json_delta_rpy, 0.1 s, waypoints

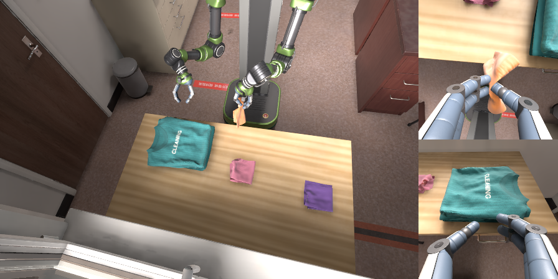R 544 -342 943, 74 -1 -67, 4 -100 7, 30, tips 0 -24 145, 12 23 146, -12 23 146. L 538 -3 954, 17 0 -99, -1 -100 0, 0, tips 0 11 145, 12 -4 147, -12 -4 147. Base. Camera 1260 93 2022, -41 -19 -89, -21 97 -11

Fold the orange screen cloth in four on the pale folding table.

{"right": {"rotation": {"roll": 0.2, "pitch": 0.1, "yaw": 0.1}, "thumb": {"thumb_x": 0.0, "thumb_y": 0.4, "thumb_z": -0.4}, "index": {"index_x": 0.0, "index_y": 0.4, "index_z": 0.1}, "middle": {"middle_x": 0.0, "middle_y": 0.4, "middle_z": 0.1}}, "left": {"position": {"x": 0.0, "y": 0.0, "z": -0.1}, "thumb": {"thumb_x": 0.0, "thumb_y": -17.0, "thumb_z": -8.0}, "index": {"index_x": 0.0, "index_y": 14.5, "index_z": -7.5}, "middle": {"middle_x": 0.0, "middle_y": 13.9, "middle_z": -6.9}}, "base": {"forward": -34.7, "left": -84.5, "turn_left": 0.0}}
